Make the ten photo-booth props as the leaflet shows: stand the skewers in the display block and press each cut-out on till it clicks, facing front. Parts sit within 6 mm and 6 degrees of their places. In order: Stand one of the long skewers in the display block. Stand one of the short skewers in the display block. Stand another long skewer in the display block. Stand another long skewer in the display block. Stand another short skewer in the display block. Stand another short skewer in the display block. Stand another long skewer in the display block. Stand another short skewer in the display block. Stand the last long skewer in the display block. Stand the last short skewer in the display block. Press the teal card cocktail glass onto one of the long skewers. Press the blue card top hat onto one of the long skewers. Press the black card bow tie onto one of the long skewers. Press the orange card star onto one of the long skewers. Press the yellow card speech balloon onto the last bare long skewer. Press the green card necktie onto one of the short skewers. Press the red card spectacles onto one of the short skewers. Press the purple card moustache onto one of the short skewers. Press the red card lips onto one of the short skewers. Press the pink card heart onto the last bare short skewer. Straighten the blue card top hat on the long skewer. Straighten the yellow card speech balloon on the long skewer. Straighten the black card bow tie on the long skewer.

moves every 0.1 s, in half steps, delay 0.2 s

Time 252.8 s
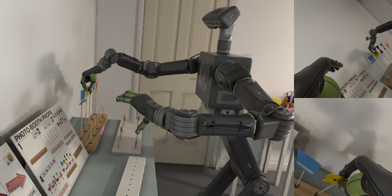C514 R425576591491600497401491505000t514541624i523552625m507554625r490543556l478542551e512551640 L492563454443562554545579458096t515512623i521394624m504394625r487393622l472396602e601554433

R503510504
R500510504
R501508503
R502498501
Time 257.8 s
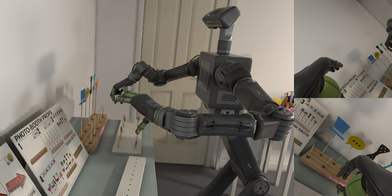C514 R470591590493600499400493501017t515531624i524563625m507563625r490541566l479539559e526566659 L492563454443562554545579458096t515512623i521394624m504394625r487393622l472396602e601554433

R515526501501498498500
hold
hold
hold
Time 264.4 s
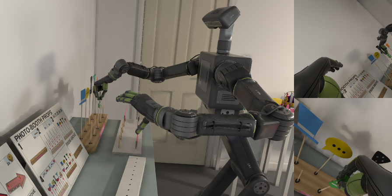C514 R439590605492600500400492505000t515540624i524551626m506552625r490543556l478542551e522560657 L492563454443562554545579458096t515512623i521394624m504394625r487393622l472396602e601554433

hold
R501504503
R500510504
R503514504
R504514502
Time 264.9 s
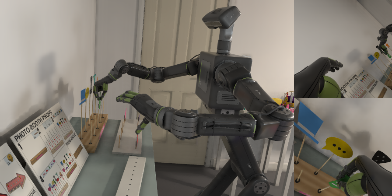C514 R439591606492600500400492505000t515540624i524551626m506552625r490543556l478542551e523561657 L492563454443562554545579458096t515512623i521394624m504394625r487393622l472396602e601554433

R502516501
R501514503
hold
R503500504
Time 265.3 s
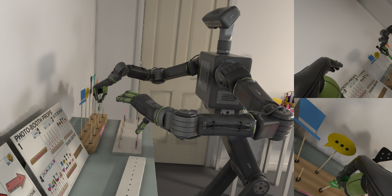C514 R439595606493600500400493505000t515540624i524551626m506552625r490543556l478542551e523562657 L492563454443562554545579458096t515512623i521394624m504394625r487393622l472396602e601554433

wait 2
R502498501
R502502501
R501508503
R501510503
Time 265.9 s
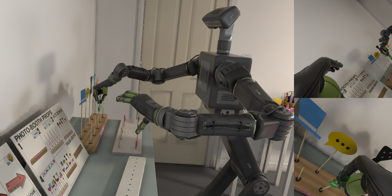C514 R439596606492600500400492505000t515540624i524551626m506552625r490543556l478542551e523563657 L492563454443562554545579458096t515512623i521394624m504394625r487393622l472396602e601554433

R500510500
R500510500
R501510503
hold
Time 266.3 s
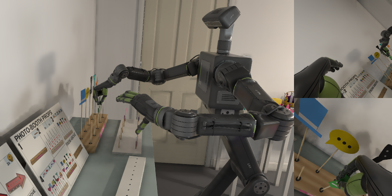C514 R439598606492600500400492505000t515540624i524551626m506552625r490543556l478542551e524564657 L492563454443562554545579458096t515512623i521394624m504394625r487393622l472396602e601554433

R503504504
R501498503
hold
hold
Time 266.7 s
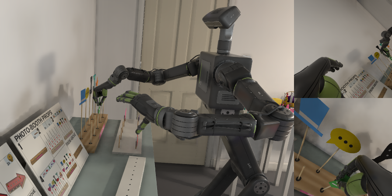C514 R439599606492600500400492505000t515540624i524551626m506552625r490543556l478542551e524564656 L492563453443562554545579458096t515512623i521394624m504394625r487393622l472396602e601554433

hold
hold
hold
R503498504497498496500
R503494504493498492500
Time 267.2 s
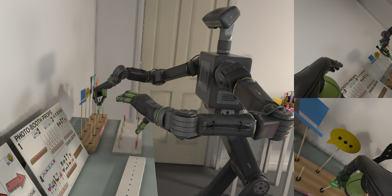C514 R439599606492600500400492505000t515540624i524551626m506552625r490543556l478542551e524564656 L492563454443562554545579458096t515512623i521394624m504394625r487393622l472396602e601554433

hold
Ri498493497m500494497
R502500501
R502502501
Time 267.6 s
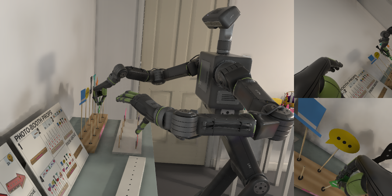C514 R439598606496600497400496505000t515540624i524551626m506552625r490543556l478542551e523564656 L492563454443562554545579458096t515512623i521394624m504394625r487393622l472396602e601554433

hold
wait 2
Rt501506498i499497499m500497499
Rt499500500i500499500m500499500
Rt500498500i500502500m500502500
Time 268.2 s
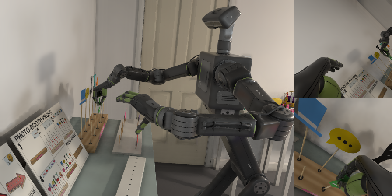C514 R439599606496600497400496505000t515540624i524551625m507552625r490543556l478542551e523564656 L492563454443562554545579458096t515512623i521394624m504394625r487393622l472396602e601554433

Rt500496500i500504500m500504500
Rt500491499i501512500m500511499r500499502l500499501
Rt500492500i500512500m500510500r500498506l501497503
Rt500496500i499507500m500506500r500499505l500499504
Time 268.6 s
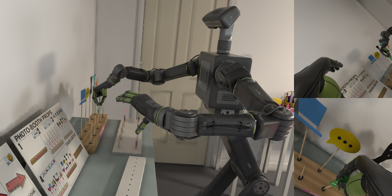C514 R439599606496600497400496505003t515536624i524554626m507555625r490543556l478542551e523564656 L492563454443562554545579458096t515512623i521394624m504394625r487393622l472396602e601554433

Ri499502500r500499503l500499503
R503490504r500500502l500499505
R501474503r500500502
R502454501r500500502l501500504
